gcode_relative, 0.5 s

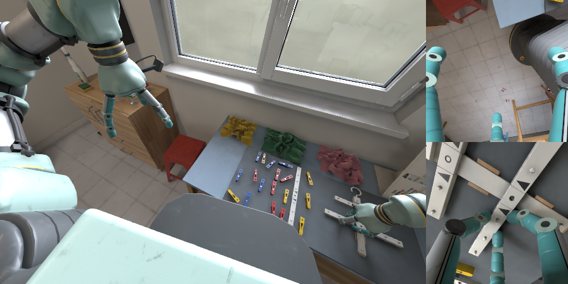R 375 -475 29, 8 0 -100, -97 21 -8, 27, tips 0 -18 150, 19 13 147, -19 13 147. L 339 299 419, 0 0 -100, 0 -100 0, 142, tips 0 82 147, 71 -41 147, -71 -41 147. Base. Camera 99 21 679, 62 18 -76, 28 -96 0

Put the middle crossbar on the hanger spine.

T1 G91 G1 X-0.6 Y0.9 Z-2.0 A0.1 B3.3 C0.3 S30.1
T1 M100 (thumb) 0.0 -15.3 4.9
T1 M100 (index) 3.5 9.8 1.4
T1 M100 (middle) -4.7 10.3 2.3
